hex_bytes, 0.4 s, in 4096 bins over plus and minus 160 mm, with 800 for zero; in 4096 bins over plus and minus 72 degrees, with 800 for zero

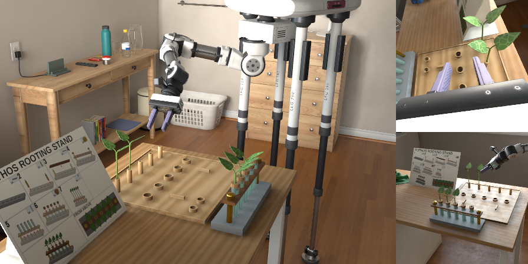R -132 563 1544, -29 62 -73, -93 0 37, 44. Base. Camera 775, 1 35 94, 100 -2 0

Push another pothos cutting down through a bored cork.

6FBB389227F280A803990800800800
